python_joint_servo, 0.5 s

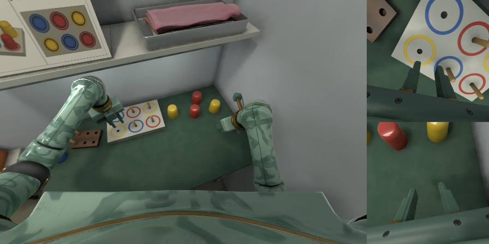R joints 7 6 -10 123 53 -123 37, 420 -180 101, 39 15 -91, 35 -94 0, 40. L joints 28 36 -23 103 94 -137 119, 436 301 92, 1 0 -100, 64 -77 0, 28. Torso joints 383. Base. Head 0 58. Camera 120 0 605, 53 0 -85, 0 -100 0
right.servo_j([0.118, 0.098, -0.172, 2.153, 0.924, -2.155, 0.651])
right.gripper.move(0.040)
left.servo_j([0.483, 0.620, -0.407, 1.793, 1.645, -2.391, 2.078])
left.gripper.move(0.028)
torso.move(0.383)
base.move(0.000, 0.000, 0.000)
head.move(0.001, 1.012)

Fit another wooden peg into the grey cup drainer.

right.servo_j([0.117, 0.099, -0.173, 2.151, 0.921, -2.152, 0.650])
left.servo_j([0.296, 0.772, -0.181, 1.815, 1.654, -2.292, 1.836])
